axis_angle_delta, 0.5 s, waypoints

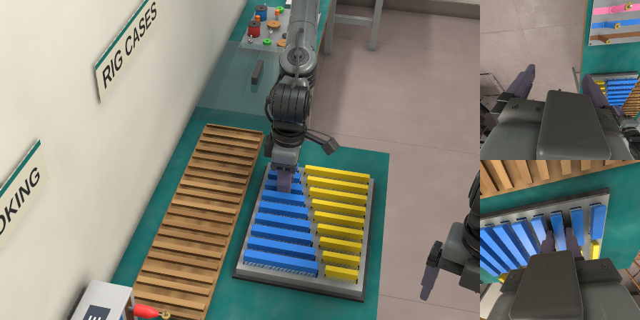R 168 -191 50, 0 0 -100, -96 -26 0, 24. L 449 209 228, 0 0 -100, 0 -100 0, 94. Base. Camera 1081 187 953, -67 -36 -65, -48 88 1

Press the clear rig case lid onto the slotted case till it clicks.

right position: -0.1 -0.1 7.3; rotation: -0.66 -0.15 -0.74 0.5; gripper: 4.5
left position: 0.0 -0.1 0.0; rotation: -0.44 0.79 0.42 0.1
base: 0.0 0.0 0.0
